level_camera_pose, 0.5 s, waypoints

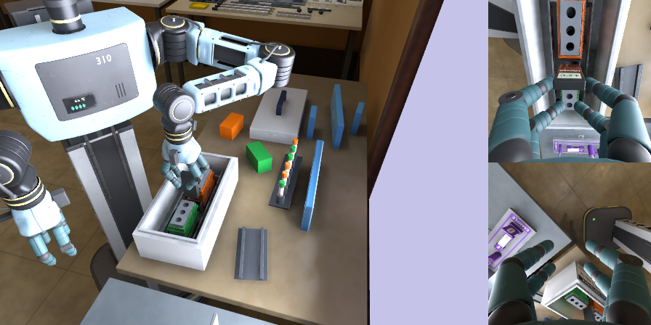R -363 545 374, 0 100 0, -55 0 84, 41, tips 19 -29 131, 19 29 131, -19 29 131, -19 -29 131. L -145 578 585, -1 100 1, 97 1 -24, 35, tips 19 25 131, 19 -26 131, -19 -14 128, -19 14 128. Base. Camera 735, 0 66 75, 100 0 0
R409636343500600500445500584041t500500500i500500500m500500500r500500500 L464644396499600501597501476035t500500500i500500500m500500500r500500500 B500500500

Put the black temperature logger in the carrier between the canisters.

R409636344 L464657396499600500597501476020t500491498i500515496m500501500r500499500
